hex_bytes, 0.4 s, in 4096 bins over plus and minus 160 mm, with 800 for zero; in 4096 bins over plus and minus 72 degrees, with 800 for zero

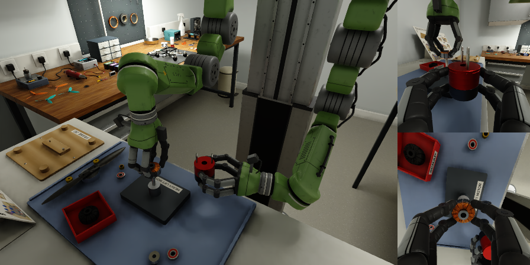R -127 423 465, 0 100 0, 38 0 92, 25, tips 19 -20 145, 18 20 146, -18 20 145, -18 -22 145. L 20 460 487, -96 0 29, 29 0 96, 50, tips 19 33 146, 18 -33 145, -18 -33 145, -18 34 146. Base. Camera 549, 0 56 83, 100 0 0

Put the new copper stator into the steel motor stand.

7FF7FF96D800800800EBF800800800800800800800800800800800800800800800800800800B81800800800800800800800800800800800800800800800
